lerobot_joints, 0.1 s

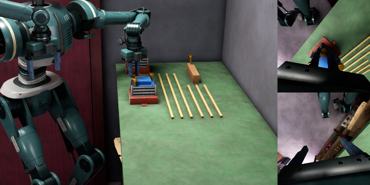R joints -20 133 42 134 -50 73 -119, 292 -198 1052, 0 0 -100, 0 100 0, 110. L joints 70 74 -70 135 -94 95 -136, 316 276 913, -2 2 -100, 27 96 1, 23. Torso joints 358. Base. Camera 1562 -1133 1623, -60 70 -39, 76 65 0
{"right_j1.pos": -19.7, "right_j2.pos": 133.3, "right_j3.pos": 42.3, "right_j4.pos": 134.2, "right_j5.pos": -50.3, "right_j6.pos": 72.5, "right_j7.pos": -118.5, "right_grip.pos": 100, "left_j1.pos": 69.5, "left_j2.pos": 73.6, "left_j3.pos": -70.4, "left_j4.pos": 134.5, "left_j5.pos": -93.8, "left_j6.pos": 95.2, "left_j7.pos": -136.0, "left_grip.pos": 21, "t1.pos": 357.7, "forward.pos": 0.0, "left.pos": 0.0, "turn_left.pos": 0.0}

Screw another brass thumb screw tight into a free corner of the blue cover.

{"right_j1.pos": -20.2, "right_j2.pos": 133.3, "right_j3.pos": 41.8, "right_j4.pos": 134.8, "right_j5.pos": -51.1, "right_j6.pos": 71.6, "right_j7.pos": -118.1, "right_grip.pos": 100, "left_j1.pos": 68.4, "left_j2.pos": 73.9, "left_j3.pos": -70.2, "left_j4.pos": 134.4, "left_j5.pos": -94.1, "left_j6.pos": 94.2, "left_j7.pos": -160.2, "left_grip.pos": 10, "t1.pos": 363.2, "forward.pos": -0.1, "left.pos": 0.0, "turn_left.pos": 0.0}
